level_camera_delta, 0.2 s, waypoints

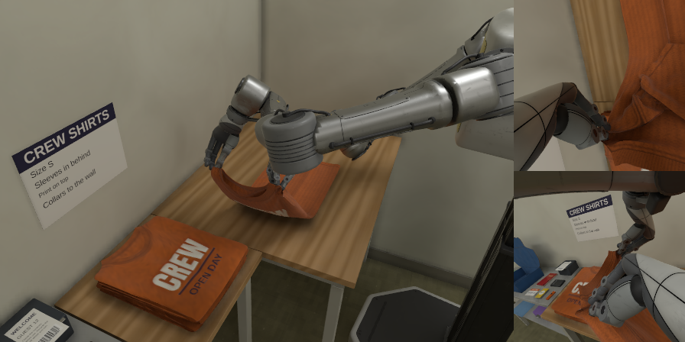R 54 605 824, -29 63 -72, -94 -6 34, 0, tips 16 38 134, 25 50 134, 7 52 136, -12 51 131. L -117 605 907, -37 67 -64, 37 -53 -77, 0, tips 18 -45 134, 27 -55 136, 5 -53 135, -11 -51 132. Base. Camera 854, 0 56 83, 100 0 0

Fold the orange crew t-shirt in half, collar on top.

R493473484492500504501t506544477i493479488m497486492r500501500 L492473485491500503500t506458475i491526486m500513492r500500500
